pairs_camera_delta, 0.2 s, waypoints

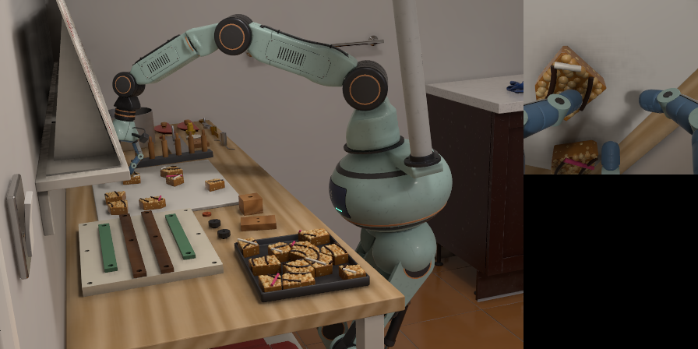R -424 -17 1962, -18 96 21, -90 -7 -44, 57, tips 0 -37 147, 31 18 147, -31 18 146. Base. Camera 1418, -6 -96 -28

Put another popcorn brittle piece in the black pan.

position x=+4 y=-9 z=-1 rotation rx=+0.3 ry=-0.7 rz=-1.3 grip=+1 thumb thumb_x=+0 thumb_y=-2 thumb_z=+0 index index_x=-1 index_y=+0 index_z=+0 middle middle_x=+0 middle_y=+0 middle_z=+0 | base forward=+0 left=+0 turn_left=+0.0
